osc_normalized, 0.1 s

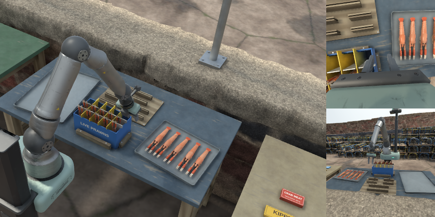R 505 -153 159, 34 -8 -94, -7 -100 6, 39. Base. Camera -639 -761 1401, 69 27 -67, 45 -88 11

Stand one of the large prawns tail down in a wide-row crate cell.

[-0.005, -0.048, -0.032, -0.008, -0.054, -0.003, 0.30, 0.000, 0.000, 0.000]
